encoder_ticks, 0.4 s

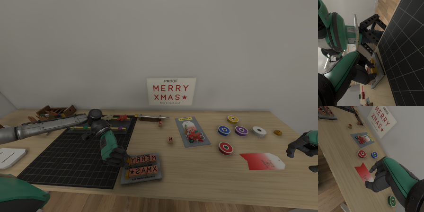R joints 89 95 -81 119 107 -57 -27, 423 -328 138, 1 0 -100, 70 71 0, 18, tips 15 24 124, 16 70 126, 6 44 74, -10 40 66, -22 39 60. L joints 62 85 -77 110 138 -81 -158, 318 243 37, 20 -63 -75, 91 40 -10, 7, tips 14 -32 124, 15 -62 126, 6 -45 63, -10 -43 56, -22 -42 51. Torso joints 251. Base. Head 17 29. Camera 139 27 471, 78 26 -57, 29 -95 -3
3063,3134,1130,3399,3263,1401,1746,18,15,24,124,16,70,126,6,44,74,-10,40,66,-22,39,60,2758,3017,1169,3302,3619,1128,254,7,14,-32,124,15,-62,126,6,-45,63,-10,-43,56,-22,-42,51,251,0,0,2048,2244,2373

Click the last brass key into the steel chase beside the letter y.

3063,3133,1130,3398,3262,1401,1747,18,15,24,124,15,69,126,6,44,74,-10,40,66,-21,39,60,2770,3034,1182,3376,3523,1174,331,0,15,-42,121,17,-51,122,6,-45,63,-10,-42,56,-22,-42,51,251,0,0,2048,2244,2373
